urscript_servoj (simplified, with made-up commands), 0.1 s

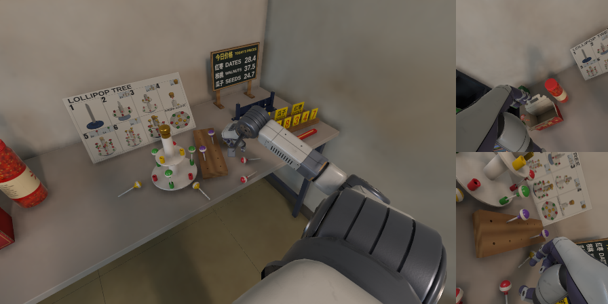R joints -2 52 13 104 34 -70 -9, 497 -553 102, 1 -41 -91, 100 7 -2, 23, tips 15 21 125, 15 73 125, 7 43 74, -10 40 66, -22 39 60. L joints 117 18 -74 68 76 -98 47, 623 80 547, 0 0 -100, -100 0 0, 96, tips 15 12 123, 21 -106 124, 4 -106 125, -13 -107 122, -28 -104 102. Torso joints 694. Base. Head -48 42. Camera 106 -63 632, 50 -56 -66, -75 -66 0
right: servoj([-0.0350, 0.9014, 0.2330, 1.8154, 0.5917, -1.2141, -0.1553])
right: rq_move(194)
right: set_thumb([0.015, 0.021, 0.125])
right: set_index([0.015, 0.073, 0.125])
right: set_middle([0.007, 0.043, 0.074])
right: set_ring([-0.010, 0.040, 0.066])
right: set_little([-0.022, 0.039, 0.060])
left: servoj([2.0468, 0.3199, -1.2872, 1.1789, 1.3324, -1.7173, 0.8193])
left: rq_move(0)
left: set_thumb([0.015, 0.012, 0.123])
left: set_index([0.021, -0.106, 0.124])
left: set_middle([0.004, -0.106, 0.125])
left: set_ring([-0.013, -0.107, 0.122])
left: set_little([-0.028, -0.104, 0.102])
set_torso([0.694])
set_base([0.000, 0.000, 0.0000])
set_head([-0.8438, 0.7272])

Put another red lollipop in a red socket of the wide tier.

right: servoj([-0.0821, 0.8446, 0.2213, 1.7952, 0.4204, -1.1514, -0.0798])
right: rq_move(193)
right: set_thumb([0.015, 0.020, 0.125])
right: set_index([0.015, 0.074, 0.125])
right: set_middle([0.006, 0.043, 0.075])
right: set_little([-0.021, 0.039, 0.059])
set_base([0.000, 0.000, -0.0001])
set_head([-0.8410, 0.7273])
